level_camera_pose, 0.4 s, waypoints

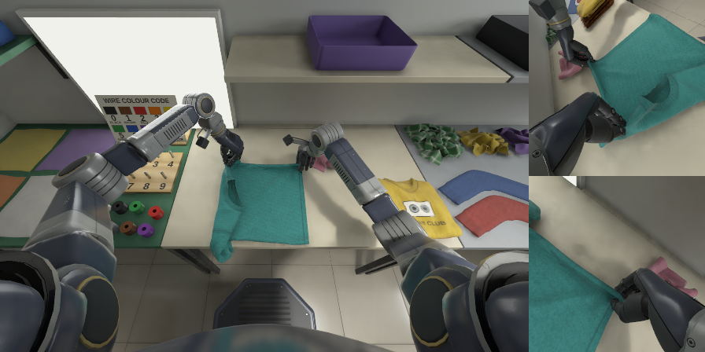R 140 603 456, -9 96 -26, 0 26 97, 0, tips 17 47 121, 21 59 126, 4 55 124, -13 53 122, -28 54 109. L -132 554 451, -29 96 0, -96 -29 -1, 0, tips 16 -39 126, 25 -51 126, 5 -49 126, -13 -47 121, -28 -49 110. Base. Head 0 55. Camera 1400, 0 82 57, 100 0 0
R535651364491596474500526597000t500500500i500500500m500500500r500500500l500500500 L467639363471596500404471499000t500500500i500500500m500500500r500500500l500500500 B500500500 E500500

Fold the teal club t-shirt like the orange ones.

Rt502517492i499483494m500497498 L457636363493600499400493496000t502472489i495515494m500506497
